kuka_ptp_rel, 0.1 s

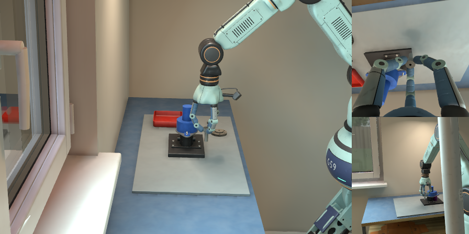R joints 15 25 99 3 47 -51, 469 -131 114, 0 -1 -100, 83 56 0, 16, tips 0 -16 146, 14 8 146, -14 8 146. Torso joints 241. Base. Camera 1174 1484 781, -33 -88 -34, -94 34 3

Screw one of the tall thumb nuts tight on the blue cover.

PTP_REL {A1 1.03, A2 1.43, A3 -4.37, A4 0.12, A5 3.03, A6 0.05}
GRIP(1.7)
